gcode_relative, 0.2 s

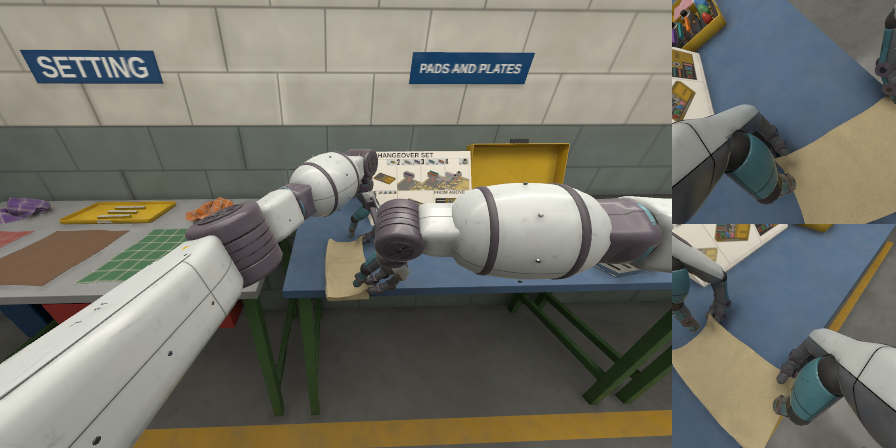R 703 -76 882, 23 55 -80, 34 -82 -47, 21, tips 21 38 153, 31 79 155, 6 81 155. L 929 -77 884, 1 45 -89, -6 89 45, 25, tips 21 -35 153, 30 -82 155, 6 -78 154. Base. Camera 257 0 1302, 88 0 -48, 0 -100 0

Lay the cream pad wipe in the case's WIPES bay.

T1 G91 G1 X0.0 Y0.0 Z0.0 A0.0 B0.0 C0.0 S30.7
T1 M100 (thumb) -0.1 -1.5 -0.3
T2 G91 G1 X0.0 Y0.0 Z0.0 A0.0 B0.0 C0.0 S33.4
T2 M100 (middle) -0.5 -2.6 0.2
